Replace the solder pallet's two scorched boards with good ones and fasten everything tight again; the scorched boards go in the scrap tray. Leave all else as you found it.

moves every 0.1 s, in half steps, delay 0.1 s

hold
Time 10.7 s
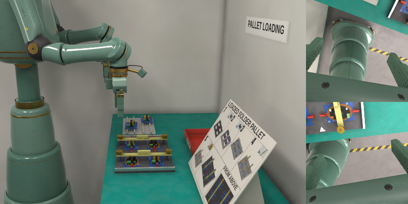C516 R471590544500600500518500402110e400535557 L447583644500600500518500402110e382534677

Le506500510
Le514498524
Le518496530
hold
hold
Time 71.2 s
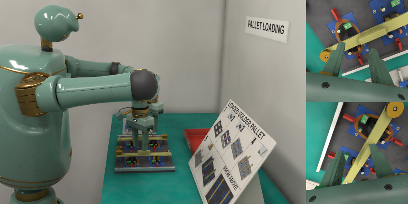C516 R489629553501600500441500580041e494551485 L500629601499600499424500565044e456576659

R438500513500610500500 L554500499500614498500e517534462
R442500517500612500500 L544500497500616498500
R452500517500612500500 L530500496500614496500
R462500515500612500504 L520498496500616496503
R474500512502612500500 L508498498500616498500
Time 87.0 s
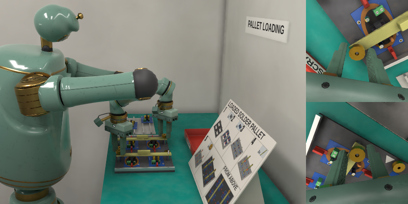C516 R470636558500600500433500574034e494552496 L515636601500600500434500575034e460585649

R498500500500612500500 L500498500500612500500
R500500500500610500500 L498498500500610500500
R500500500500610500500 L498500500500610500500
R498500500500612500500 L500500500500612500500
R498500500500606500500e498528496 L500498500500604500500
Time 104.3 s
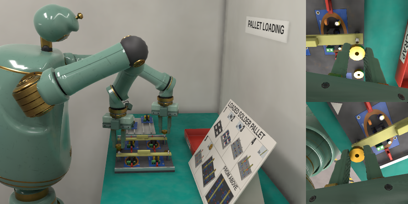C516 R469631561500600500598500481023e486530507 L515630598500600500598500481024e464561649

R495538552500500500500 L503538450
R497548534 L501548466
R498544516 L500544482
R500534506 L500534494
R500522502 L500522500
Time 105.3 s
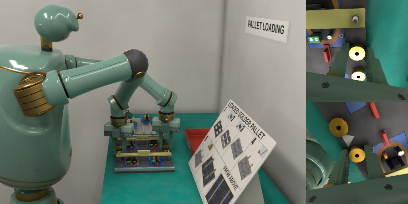C516 R469644572500600500598500481037e486542520 L516644587500600500598500481039e468569639

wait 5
R498502500
hold
L500500500
hold
hold
R498488498 L500486500
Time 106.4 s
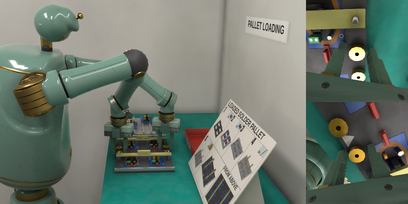C516 R469644572500600500598500481036e486542520 L516644587500600500598500481036e468570639

R498472498 L500468500
R500450500 L498446500
R502434498500502500500 L496432502500504500503
R508444482500516500500 L486442514500524500500
R519462464500534500503 L470462532500550500494e479492544
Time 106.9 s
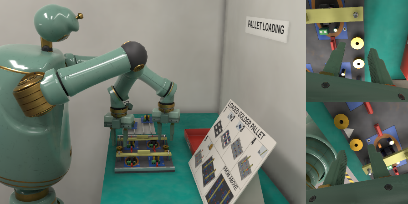C516 R469633571500600500598500479036e486535517 L515632588501600500597499477039e468563641

R539482437500558500500 L445482553500580500500e463510569
R557494419500578500493 L423496563500604502500e449518585
R565498429500588500500e509494426 L413500545502614502500e451522571
R569498455498594500494e505496450 L416502521502614500497
R564498497498592500500 L438500503500592500507
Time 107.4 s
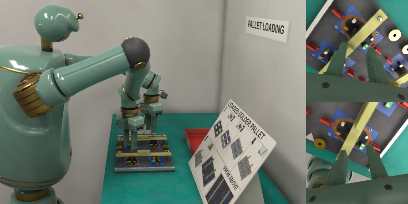C516 R483629555500600500565500424031e488530498 L498629600501600500547499412030e458565658

R554502525500588500500 L458502495500568502500
R539502533500568500500 L480502496502536502500
R524500524500544498500 L494500498502512502500
R510498512500522498500 L498498498
hold
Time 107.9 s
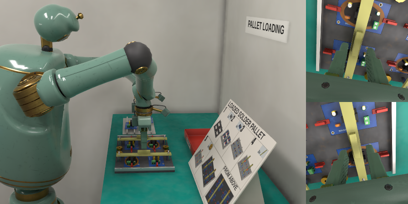C516 R494630559500600500508500400031e489534500 L491629599500600500507500400030e454568662

hold
hold
R498510502500500500500 L498512500
R498520502 L498522500
R498528502 L500528500498500500500
R500528500 L500528500
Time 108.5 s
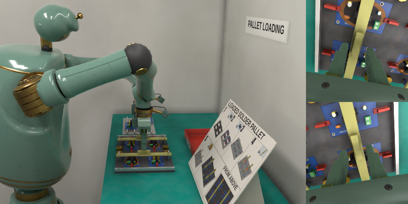C516 R494632560500600500507500400031e490535501 L490631599500600500507500400030e454569662

R498522500 L498524502
R498512500 L498514500
R498506498 L500508500
R500502498
R500500500
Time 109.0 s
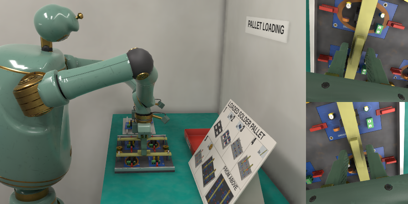C516 R494637560500600500507500400031e491539502 L491637599500600500507500400030e454573662

R500500500500500500469 L498498500500500500470
hold
R498498500
hold
hold
hold
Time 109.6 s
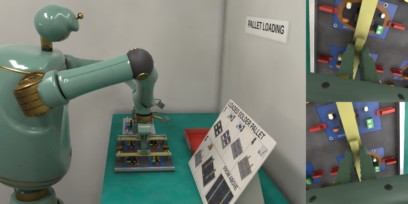C516 R494637560500600500507500400011e491539502 L491637599500600500507500400011e454573662

R500472500 L500472500
R500448498 L500448502
R498448484 L498448512
R501464468 L496464530
R503480440 L495480560
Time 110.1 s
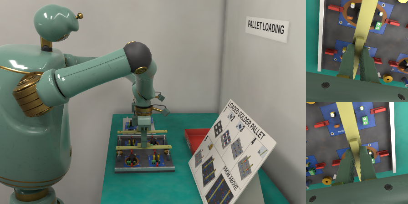C516 R494629559500600500507500400011e489533499 L491629601500600500507500400011e453568663

R505496414 L493496586
R506510402 L492510598
R506524402e499526406 L492524596
R503546428e509558422 L495546572502500500500e468508519
R503564456e513572452 L495564544e474534512
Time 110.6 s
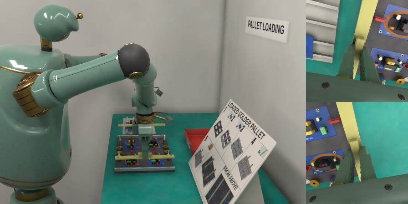C516 R495631535500600500507500400011e488533478 L489631624500600499507499400011e439568675

R502562480e512558480 L498562522
R498552494 L498552508
R498534500 L500534500
R498520500e504522496 L498520498
R500508500e502520490 L498510500
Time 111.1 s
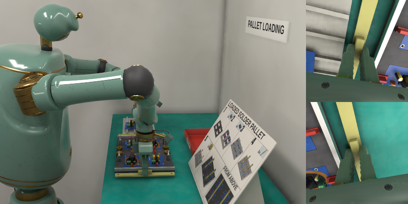C516 R496644531500600499507499400011e491546473 L489645629500600500507500400011e435575676

R500504500500500500515e500514488 L500502500500500500514
R500500500500500500513 L500502500500500500513
hold
hold
hold
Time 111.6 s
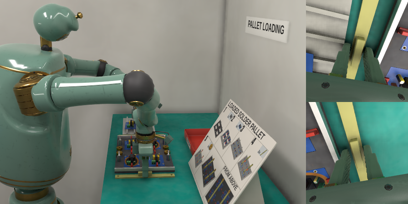C516 R496645531500600500507500400024e491550472 L489646629500600500507500400024e435576676

hold
R498484500 L498482500
R498466500 L498464500
R498444500 L500442500
R498430500 L498432496500498500531
